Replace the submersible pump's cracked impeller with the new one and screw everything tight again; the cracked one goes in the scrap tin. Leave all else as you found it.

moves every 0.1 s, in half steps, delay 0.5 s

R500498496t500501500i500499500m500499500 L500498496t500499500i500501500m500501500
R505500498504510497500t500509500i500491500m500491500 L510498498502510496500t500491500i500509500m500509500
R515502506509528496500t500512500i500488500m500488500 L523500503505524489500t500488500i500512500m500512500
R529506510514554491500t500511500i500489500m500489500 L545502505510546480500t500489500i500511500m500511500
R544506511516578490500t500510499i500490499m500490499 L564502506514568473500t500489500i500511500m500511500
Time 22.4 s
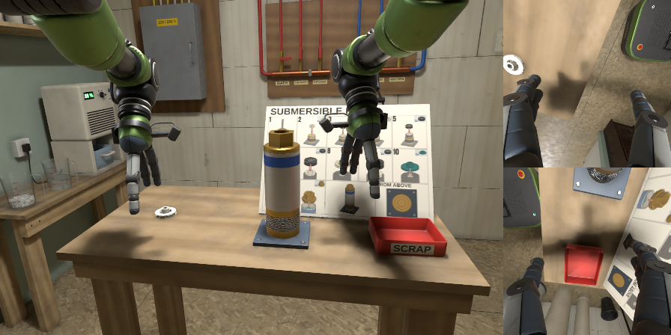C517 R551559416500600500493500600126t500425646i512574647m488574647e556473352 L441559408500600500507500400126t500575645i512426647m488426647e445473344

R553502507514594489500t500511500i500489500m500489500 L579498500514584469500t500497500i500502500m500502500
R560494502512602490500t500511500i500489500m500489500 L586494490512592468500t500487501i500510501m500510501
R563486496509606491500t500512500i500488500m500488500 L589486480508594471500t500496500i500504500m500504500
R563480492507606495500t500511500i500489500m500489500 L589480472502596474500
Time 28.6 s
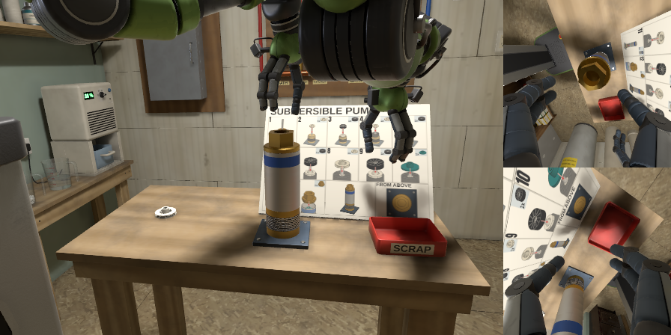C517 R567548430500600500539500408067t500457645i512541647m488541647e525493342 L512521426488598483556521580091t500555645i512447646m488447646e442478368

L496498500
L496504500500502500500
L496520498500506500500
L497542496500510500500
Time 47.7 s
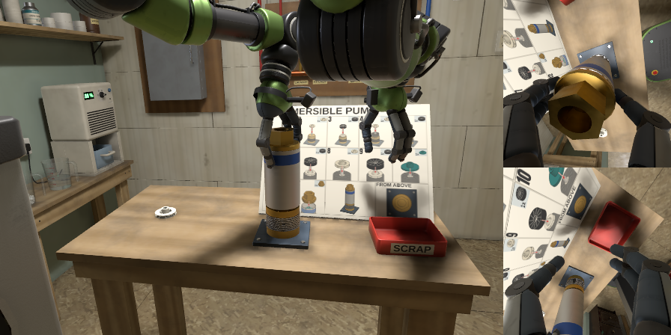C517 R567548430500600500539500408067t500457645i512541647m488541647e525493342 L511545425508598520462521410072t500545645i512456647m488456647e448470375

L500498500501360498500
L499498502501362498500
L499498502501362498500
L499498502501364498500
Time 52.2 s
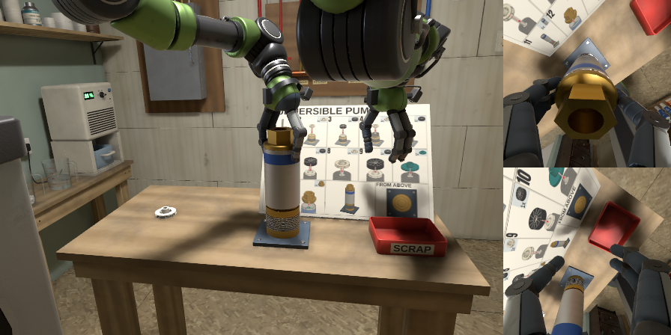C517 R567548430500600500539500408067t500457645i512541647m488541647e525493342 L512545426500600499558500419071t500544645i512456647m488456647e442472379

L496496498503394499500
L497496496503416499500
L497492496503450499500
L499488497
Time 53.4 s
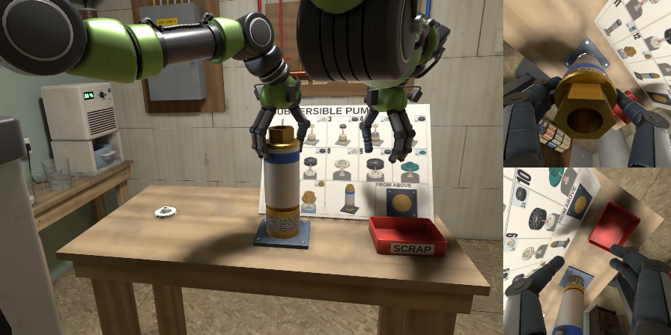C517 R567548430500600500539500408067t500457645i512541647m488541647e525493342 L511543426500600500587500550069t500543645i512456647m488456647e430488360

L497488496
L497468496
L497442496
L498418499
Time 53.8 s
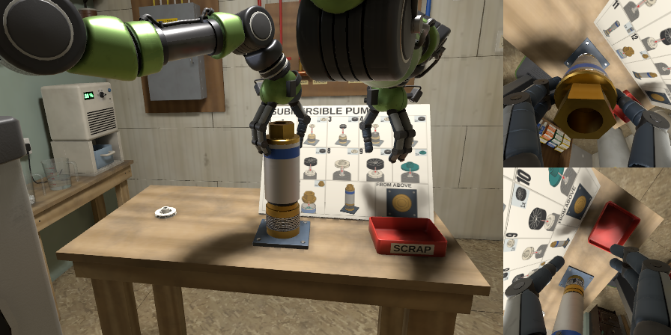C517 R567548430500600500539500408067t500457645i512541647m488541647e525493342 L512541426500600500587500550069t500543645i512456647m488456647e430488360

L498408499
L496404498
L496402498
L492398503
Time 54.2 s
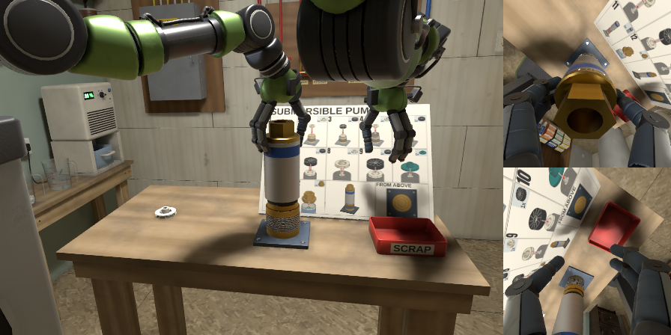C517 R567548430500600500539500408067t500457645i512541647m488541647e525493342 L511540426500600500587500550069t500543645i512456647m488456647e430488360

L483400511498502499500
L455422535
L424450560500506500500
L403474579500506500500
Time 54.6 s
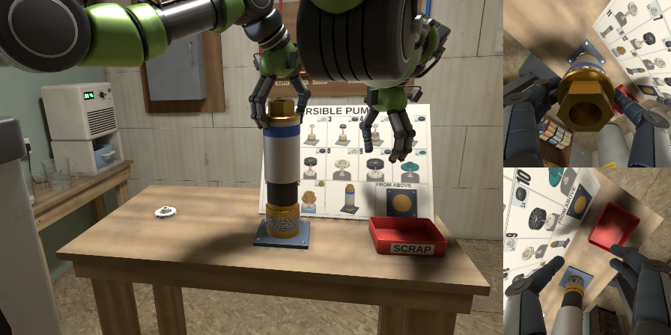C517 R567548430500600500539500408067t500457645i512541647m488541647e525493342 L512526426500600501587500550069t500542645i512456647m488456647e431487361

L397492586500508500500
L398512585500506500500
L406534578500506500500
L423564562
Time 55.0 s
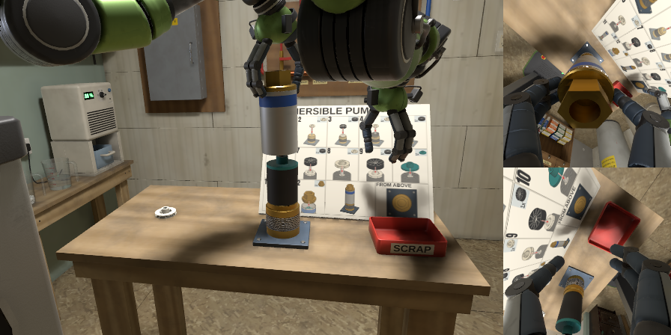C517 R567548430500600500539500408067t500457645i512541647m488541647e525493342 L509511428501600500587500549069t500542645i512457647m488456647e433485364

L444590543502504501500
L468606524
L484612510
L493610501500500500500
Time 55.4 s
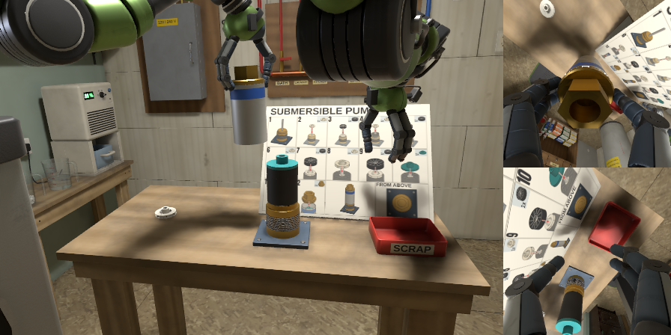C517 R566548430500600500539500408067t500457645i512541647m488541647e525493342 L492510443501600500589500545069t500542645i512457647m488456647e427485371

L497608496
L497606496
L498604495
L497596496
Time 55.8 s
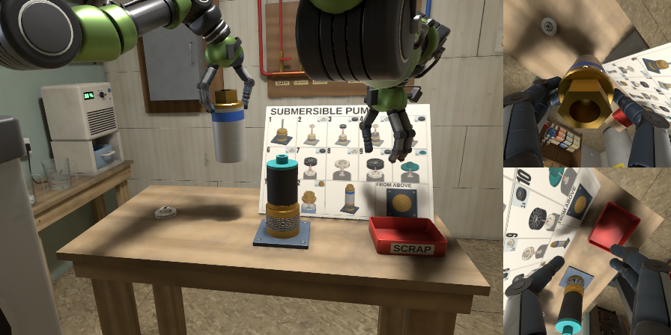C517 R567548430500600500539500408067t500457645i512541647m488541647e525493342 L481527453500600500590500543069t500542645i512456647m488456647e420487372

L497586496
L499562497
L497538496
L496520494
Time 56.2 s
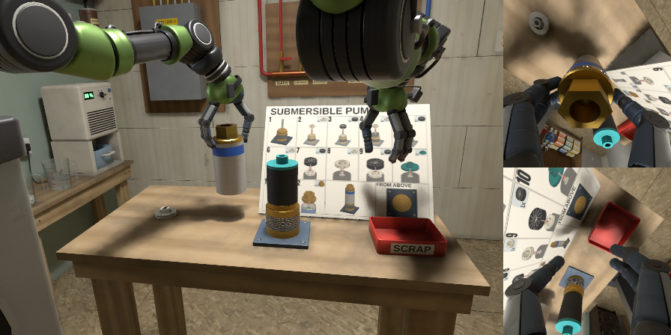C517 R567548430500600500539500408067t500457645i512541647m488541647e525493342 L481548453500600499590500543069t500542645i512457647m488456647e420487371

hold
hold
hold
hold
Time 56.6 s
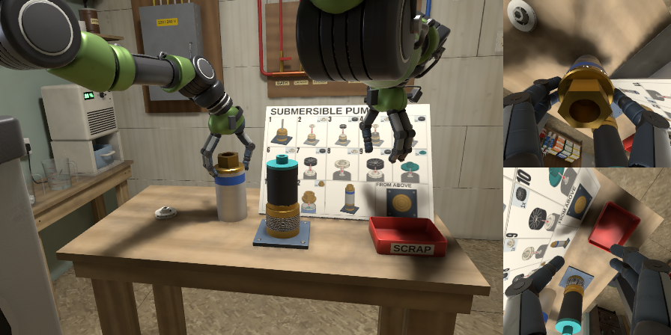C517 R567548430500600500539500408067t500457645i512541647m488541647e525493342 L481562453500600500590500543069t500542645i512457646m488456646e421486373

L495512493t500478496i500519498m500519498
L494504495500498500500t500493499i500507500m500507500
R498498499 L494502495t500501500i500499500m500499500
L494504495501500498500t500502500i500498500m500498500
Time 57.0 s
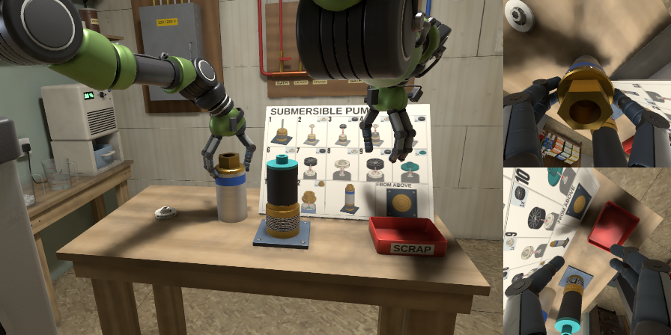C517 R566548430500600500539500408067t500457645i512541647m488541647e525493342 L481562453500600500590500543069t500542645i512456646m488456646e422485374

L496502495501502498500t500503500i500497500m500497500
L496494494t500504500i500496500m500496500
L496470494t500508500i500495500m500494500
L498444495t500507501i500497501m500497501
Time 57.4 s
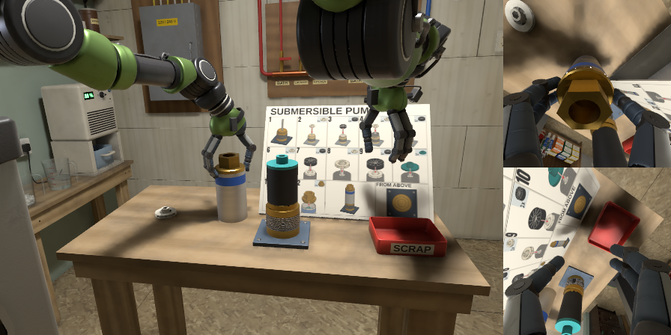C517 R567548430500600500539500408067t500457645i512541647m488541647e525493342 L481562453499600500590501544070t500542644i512456646m488455646e422485374

L501416494t500504501
L509402487498504499500
L534414464498510499500m500501500
L563438438500518500500
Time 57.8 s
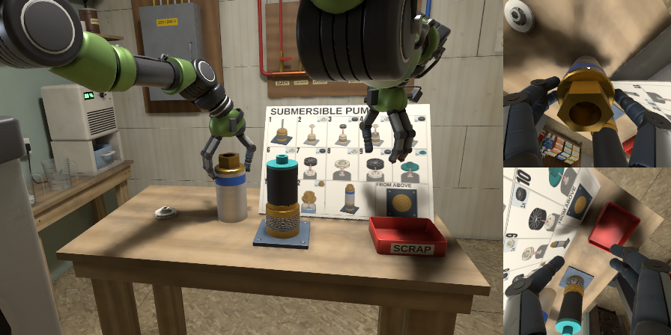C517 R567548430500600500539500408067t500457645i512541647m488541647e525493342 L481562454500600500590500543077t500546644i512453646m488452646e421485373

L585464418499522502500
L595476412499524502500
L596480410500524500500
L594486413498524499500
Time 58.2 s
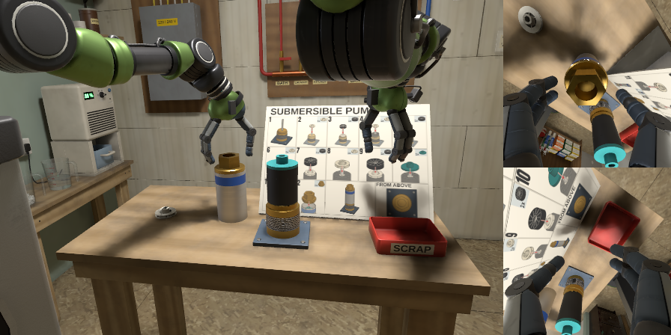C517 R567548430500600500539500408067t500457645i512541647m488541647e525493342 L482548452500600500591499542086t500552645i512449647m488449647e421487370

L579516426498520499500
L558550444498516499500
L533578467
L513590484
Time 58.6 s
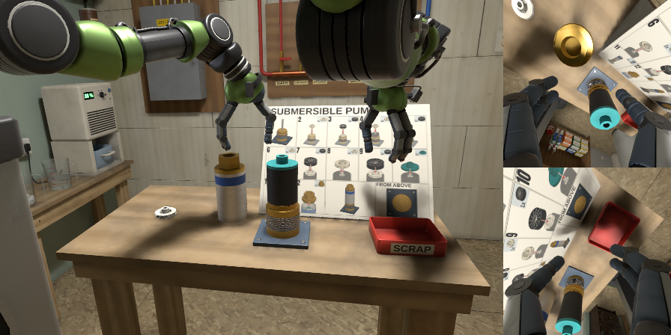C517 R567548430500600500539500408067t500457645i512541647m488541647e525493342 L495542441500600500595500532085t500552645i512449647m488450647e424488367

L501596494
L497594496
L496576498
L496556498
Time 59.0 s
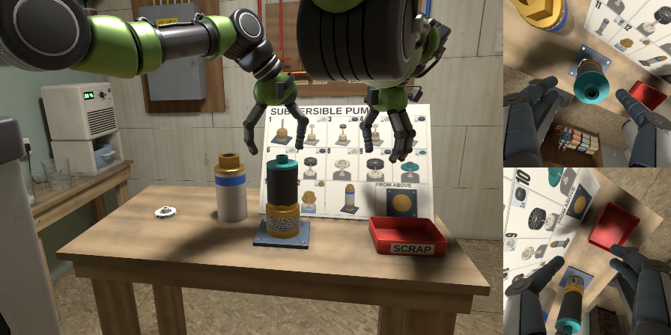C517 R567548430500600500539500408067t500457645i512541647m488541647e525493342 L510544427499600500598501519085t500552645i512450647m488450647e430487364

L496532498
hold
hold
hold
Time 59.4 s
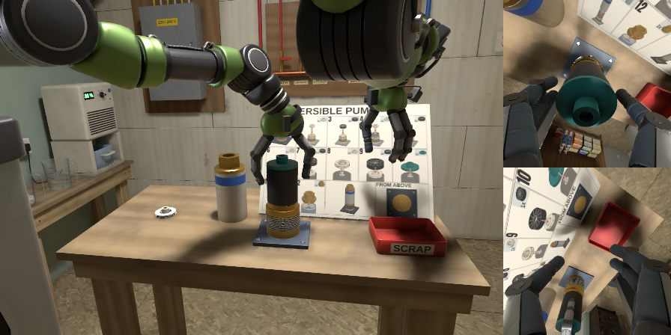C517 R567548430500600500539500408067t500457645i512541647m488541647e525493342 L512562426499600499598501517085t500552645i512450647m488450647e433484366

Lt500496500i500503500m500504500
Lt500488500i500511500m500512500
Lt500488500m500512500
Lt500488500i500511500m500512500
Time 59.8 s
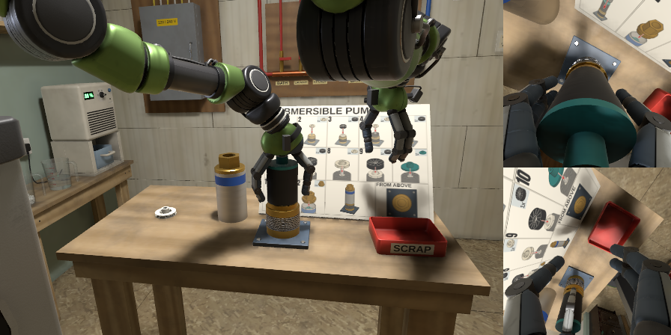C517 R567548430500600500539500408067t500457645i512541647m488541647e525493342 L512568426500600500598500518085t500552645i512450647m488450647e434483367

Lt500503500i500498500m500512500
Lt500497500i500502500m500502500
Lt500493499i500504499m500503499
Lt500489499i500507499
Lt500489499i500506499m500505499
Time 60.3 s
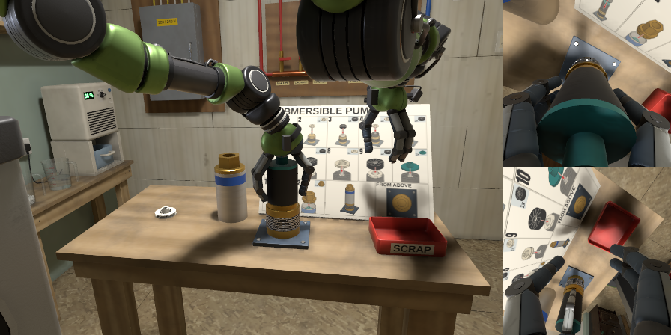C517 R567548430500600500539500408067t500457645i512541647m488541647e525493342 L512568426500600500598500518069t500543646i512457647m488458647e434483367

L498496499t500489498i500507499m500508499
L496482498i500508499m500509499
L496464498t500488498i500509499m500510499
L499452497i500510499m500511499
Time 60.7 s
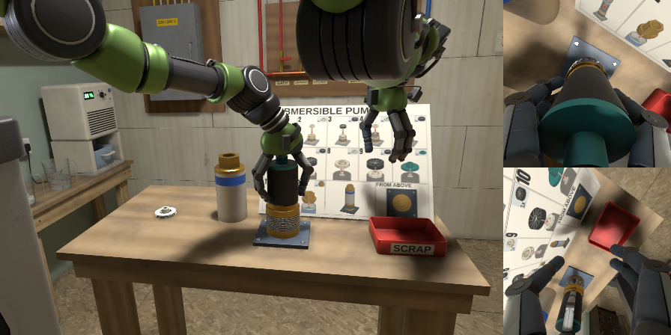C517 R567548430500600500539500408067t500457645i512541647m488541647e525493342 L511568426500600500598500518063t500541646i512460647m488462647e434483367

L497450496t500487498i500511499m500512499
L497464496
Lt500485498i500512499m500513499
hold
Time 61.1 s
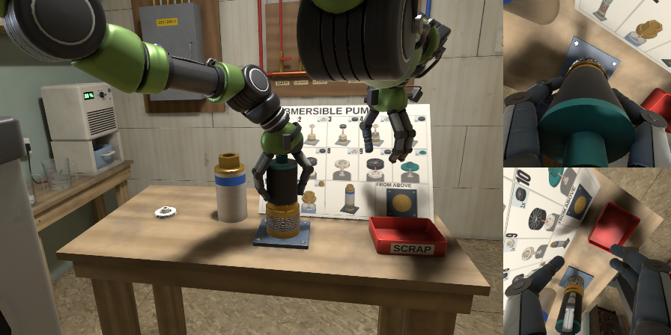C517 R567548430500600500539500408067t500457645i512541647m488541647e525493342 L512567426500600500598500517061t500539645i512460646m488461646e434484366

Lt500483497i500513498m500514498
L498496499
Lt500481496i500514498m500515497
hold
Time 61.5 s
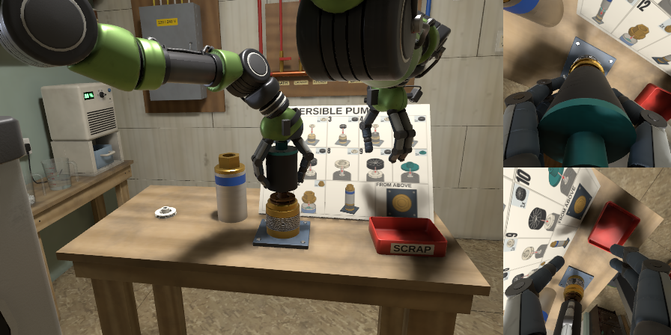C517 R567548430500600500539500408067t500457645i512541647m488541647e525493342 L511560425500600500598500518060t500539645i512461647m488462647e432485364

Rt500499500i500502500m500502500 L498488499
L498468499
R490498497 L496446498
R469502495 L497430496
R440506494 L497422496
R410510492 L497418496
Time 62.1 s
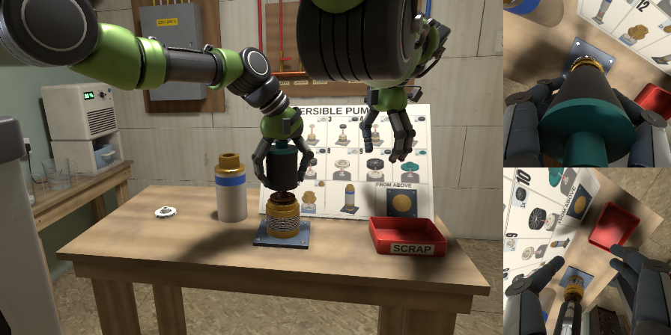C517 R567548430500600500539500408067t500457645i512541647m488541647e525493342 L512559426500600500598500518060t500538645i512461647m488462647e432485365

R390512491 L486418497
R381512491 L460428495
R379514490500502500500 L433456495500498500500
R378514491 L412504493500496500500
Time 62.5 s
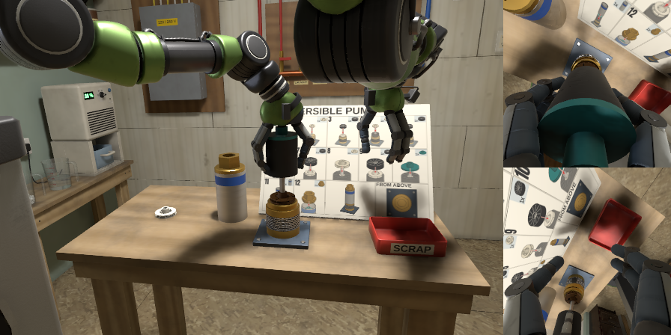C517 R562549430500600500539500408070t500456645i512543647m488543647e522494340 L512549426500600500598500518060t500538645i512461647m488462647e431487363

R377514491 L403544493
R377514491 L401570492500496500500
R382520489 L401576492500496500500
R396536492 L401578492499496502500
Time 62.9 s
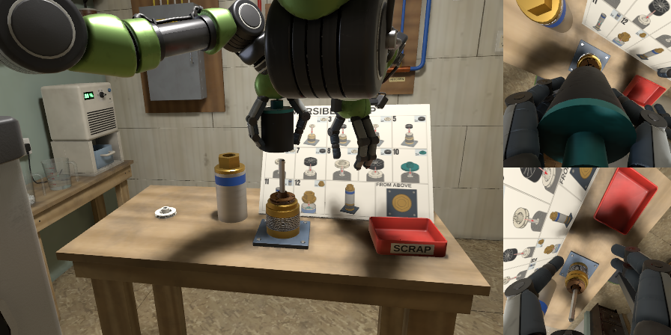C517 R546551428500600500538500408070t500456645i512543647m488543647e516496335 L508537425500600500598500518060t500538645i512461647m488462647e429488362

R419554492 L401578492499496502500
R451566495 L403578493502496501500
R478566495 L407582493502496501500
R493552496 L417588491502496501500
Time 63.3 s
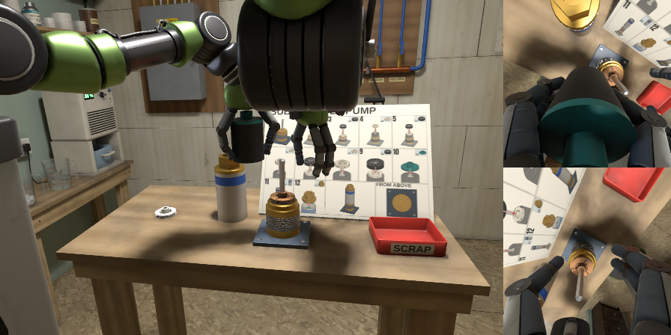C517 R522554427500600500538500407070t500456645i512543647m488543647e508499326 L489547424501600500598499520060t500538645i512461647m488462647e416494354

R499534497 L434596493500496500500
R501518498 L456598493
L477592497
L490582497
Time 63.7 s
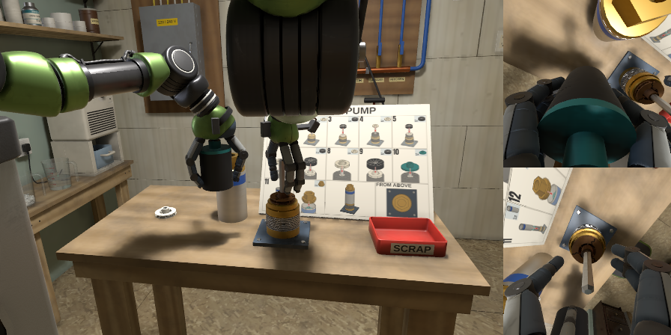C517 R511565426500600500538499407070t500456645i512543647m488543647e506499325 L472561423500600500597500523060t500538645i512461647m488462647e407497347

L496568498
L499550497
L498530499
L499514497
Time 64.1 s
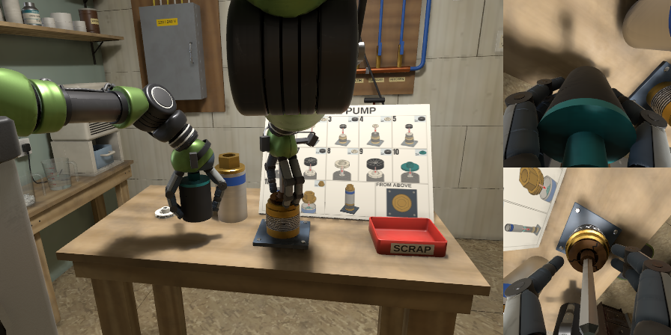C517 R511569426500600500538500407070t500456645i512543647m488543647e506499325 L463579422500600500597500524060t500538645i512461647m488462647e405498346

hold
hold
hold
hold
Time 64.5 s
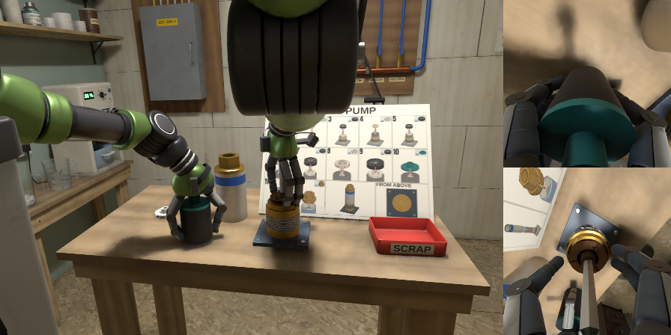C517 R511569426500600500538500407070t500456645i512543647m488543647e506499325 L463588422500600500597500524060t500538645i512461647m488462647e406497349

hold
L501500498
R500498500 L503500499
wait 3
Rt500507500i500493500m500493500 L499500497t500489499i500509499m500510499
R500500500500498500500t500512500i500488500m500488500 L499500497500498500500t500498500i500502500m500502500
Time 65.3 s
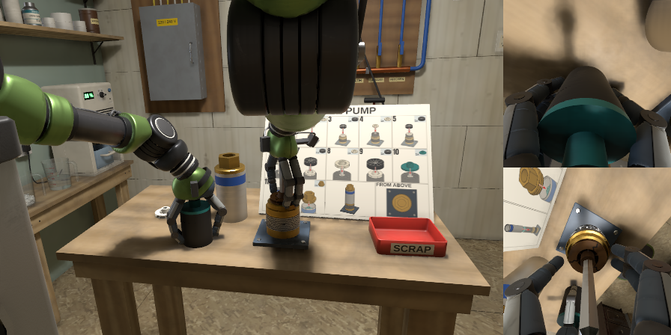C517 R511569426500600500538500407070t500456645i512543647m488543647e506499325 L463590422500600500597500524060t500538645i512461647m488462647e407497350

R500500500500500500500t500512500i500488500m500488500 L499498497t500501500i500499500m500499500
Rt500512500i500488500m500488500 L499494497501500498500t500502500i500497500m500497500
R500498500t500501500i500499500m500499500 L499474497t500503500i500496500m500497500
Rt500504499i500495499m500495499 L498448499t500507500i500494500m500494500
Rt500505498m500494498 L500420500i500496500
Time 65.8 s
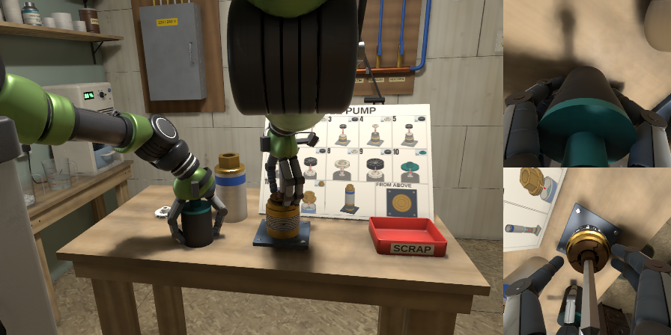C517 R511569426500600500538500407068t500457645i512542647m488542647e506499325 L463590422500600500597500524060t500538645i512461647m488462647e407497350

R500494500t500509498i500491498m500491498 L498402499
R500474500t500509498i500490498m500490498 L498392499
R501452498t500510498i500490498m500490498 L493396505499498502500
R501428498t500511498i500490498m500490498 L475430532499486502500
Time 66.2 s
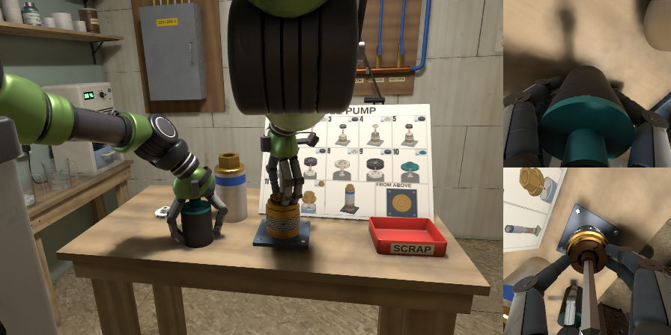C517 R511569426500600499538500407051t500467646i512534647m488535647e507499326 L463587422500600500597500524066t500541645i512457647m488459647e406497348

R501416498t500512498i500489498m500489498 L454472559499472502500
R498410499m500488498 L436514582500460500500
R500408500t500513497i500488498 L429538590500456500500
R505404498t500514497m500487498 L427550593500456500500
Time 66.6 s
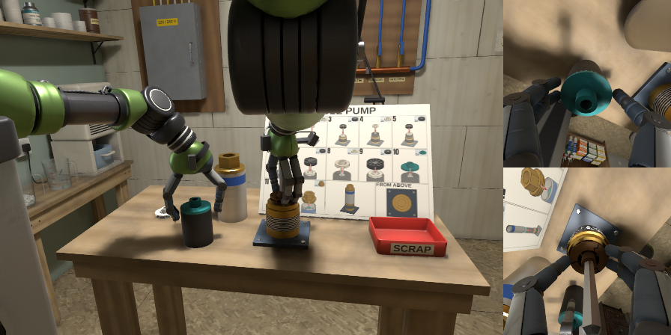C517 R511567426500600500538500407049t500468645i512533647m488534647e506499325 L463570422501600500597499525076t500547645i512454647m488454647e403498344

R518410496t500515496i500487497 L427554593502456501500
R549450487500496500500t500516496i500486497m500486497 L427554593502456501500
R579500478500494500500 L428552591502456501500
R599542474500492500500 L436544580502462501500
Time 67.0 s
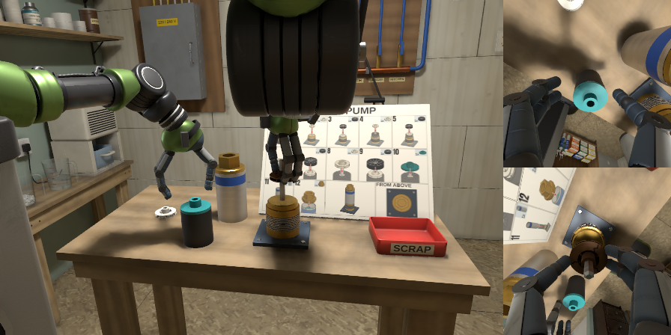C517 R511553426500600500538500407048t500468645i512533647m488533646e506499324 L455566433500600500591500541076t500547645i512454647m488454647e404497349

R603560474500492500500 L450536562502470501500
R603568474500492500500 L469522538502480501500
R601568473501494498500
R601568473501494498500
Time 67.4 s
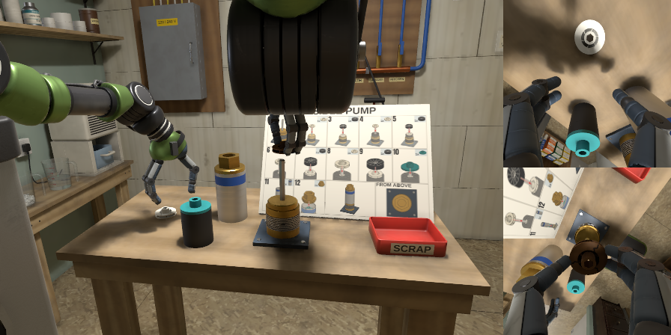C517 R516541426500600500539500408048t500468645i512533646m488533647e507499325 L442576450501600499577500564076t500547645i512454647m488454647e405494361

R601568473501492498500
R601568473498492499500
R601570473498492499500
R602568476501492498500
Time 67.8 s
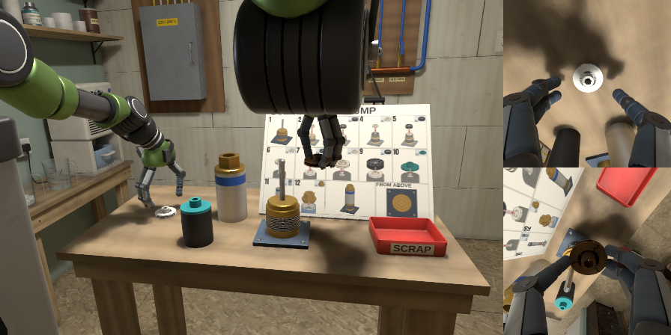C517 R532550422499600500543500410048t500468645i512533646m488533646e509499325 L435582460501600499566500575076t500547645i512454647m488454647e405491370

R598566476501494498500
R585558479501494498500
R568546481
R542526488
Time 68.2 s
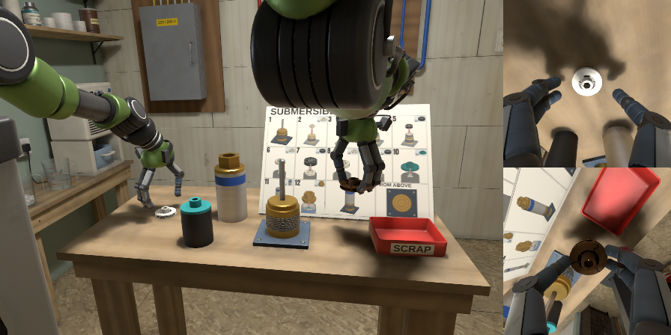C517 R550562418500600500547500412048t500468645i512533646m488533646e514498328 L434582460500600500564500577076t500547645i512454647m488454647e405490370

hold
R502500496
hold
hold
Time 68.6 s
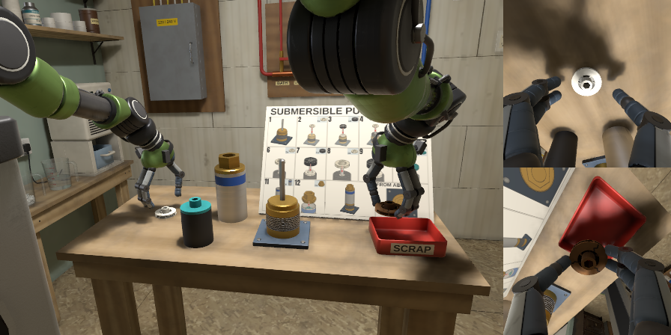C517 R569576414500600500551500414048t500468645i512533646m488533646e525494336 L434582461500600500564500576076t500547645i512454647m488454647e405490370

hold
R501516503 L501518498t500497501i500503500m500503500
R503536504500498500500 L501538498t500494500
R503552504 L501548498t500497500
